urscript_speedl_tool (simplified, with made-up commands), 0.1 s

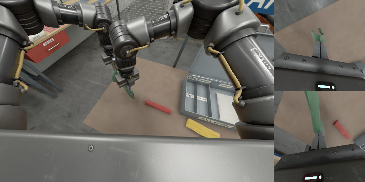R -46 443 294, 0 100 -1, 85 1 52, 2. L -141 444 450, 0 100 0, 85 0 52, 2. Base. Head 2 58. Camera 1494, 0 85 53, 100 0 0

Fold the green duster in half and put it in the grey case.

right: speedl(in_tool([-0.003, -0.009, -0.038, 0.03, 0.00, 0.26]), a=5)
right: rq_move(255)
left: speedl(in_tool([0.001, 0.034, -0.040, 0.00, 0.01, 0.26]), a=5)
left: rq_move(255)
set_base([0.000, 0.000, 0.00])
set_head([0.00, 0.00])
